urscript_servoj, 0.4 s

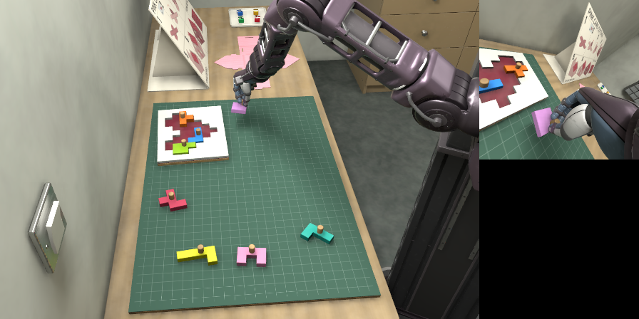R joints -15 126 -105 105 138 11 78, -68 -632 87, 0 0 -100, -58 -81 0, 5, tips 13 30 105, 20 47 105, 5 47 106, -8 34 52, -18 33 47. Torso joints 618. Base. Camera 859 -207 788, -67 -32 -67, -42 91 -1
servoj([-0.2591, 2.2031, -1.8410, 1.8316, 2.4000, 0.1968, 1.3557])
rq_move(239)
set_thumb([0.013, 0.030, 0.105])
set_index([0.020, 0.047, 0.105])
set_middle([0.005, 0.047, 0.106])
set_ring([-0.008, 0.034, 0.052])
set_little([-0.018, 0.033, 0.047])
set_torso([0.618])
set_base([0.000, 0.000, 0.0000])

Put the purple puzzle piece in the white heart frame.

servoj([0.0637, 2.0815, -1.7505, 1.3222, 2.2878, -0.2700, 1.2713])
rq_move(255)
set_thumb([0.013, 0.036, 0.103])
set_index([0.020, 0.045, 0.105])
set_middle([0.005, 0.043, 0.105])
set_little([-0.017, 0.033, 0.047])
set_base([0.000, 0.000, 0.0006])
